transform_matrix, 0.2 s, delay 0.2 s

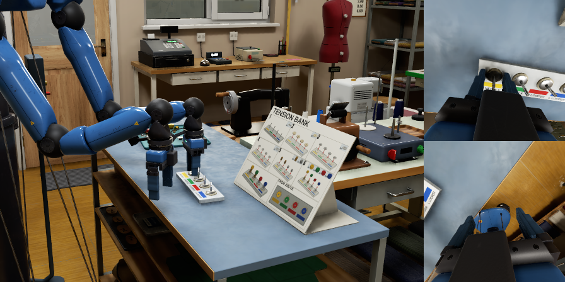R 555 -139 102, 0 0 -100, 0 -100 0, 94. L 536 218 33, 0 0 -100, 59 -81 0, 40. Base. Camera 1058 -1392 652, -26 92 -29, 96 27 1
right matrix: 1.000 0.000 0.000 0.555 0.000 -1.000 0.000 -0.139 0.000 0.000 -1.000 0.102; gripper: 0.094
left matrix: 0.806 0.591 -0.004 0.536 0.591 -0.806 0.002 0.218 -0.002 -0.004 -1.000 0.033; gripper: 0.040
base: 0.000 0.000 0.000

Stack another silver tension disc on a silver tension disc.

right matrix: 1.000 -0.001 0.000 0.555 -0.001 -1.000 0.000 -0.139 0.000 0.000 -1.000 0.102
left matrix: 0.807 0.591 -0.003 0.536 0.591 -0.807 0.002 0.218 -0.002 -0.004 -1.000 0.038
